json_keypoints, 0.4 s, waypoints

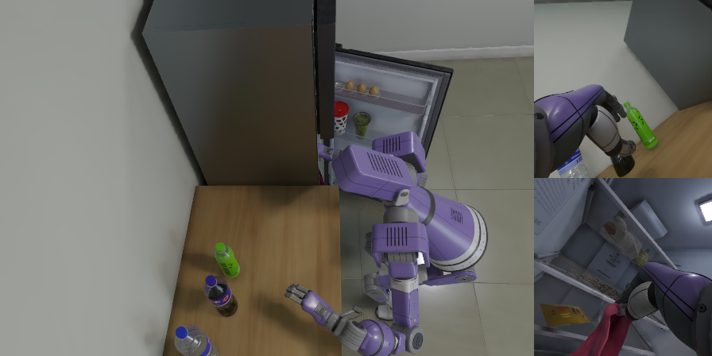R 475 -364 764, 69 -18 -70, 67 -19 71, 0, tips 15 39 125, 21 51 126, 9 53 127, -13 47 122. L 428 372 998, 73 -38 -57, -51 27 -82, 45, tips 15 -17 124, 21 -77 125, 4 -77 125, -12 -78 122. Camera 285 829 2410, 18 -53 -83, -98 -15 -12
{"right": {"points": [391.8, -342.2, 847.8, 468.0, -362.3, 756.8, 481.5, -366.0, 771.1], "thumb": [15.0, 38.8, 125.3], "index": [21.4, 51.1, 125.9], "middle": [9.0, 53.3, 126.6], "ring": [-12.5, 46.8, 122.0]}, "left": {"points": [340.6, 417.5, 1067.1, 411.2, 380.7, 971.6, 444.2, 363.1, 1025.0], "thumb": [15.1, -17.0, 124.2], "index": [20.9, -77.2, 125.5], "middle": [4.1, -77.2, 125.3], "ring": [-12.4, -77.8, 121.7]}}

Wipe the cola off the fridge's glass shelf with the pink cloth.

{"right": {"points": [419.2, -317.5, 864.8, 488.6, -312.3, 766.5, 503.8, -315.7, 779.1], "thumb": [21.5, 84.1, 98.7], "index": [18.1, 23.6, 110.8], "middle": [4.6, 38.6, 117.8], "ring": [-12.5, 46.7, 122.0]}, "left": {"points": [340.6, 417.5, 1067.1, 411.2, 380.7, 971.5, 444.3, 363.0, 1025.1], "thumb": [15.2, -16.9, 124.3], "index": [20.9, -77.6, 125.7], "middle": [4.1, -77.3, 125.4], "ring": [-12.4, -77.7, 121.6]}}
